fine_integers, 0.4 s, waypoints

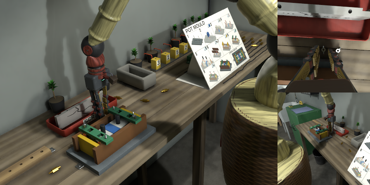R 663 0 46, 0 0 -100, -27 -96 0, 26. Camera 144 901 693, 32 -81 -49, -94 -33 -7
66330,-1,4620,31118,-4267,-70,2646

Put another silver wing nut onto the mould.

66310,-25,2310,31206,-3949,12,2647
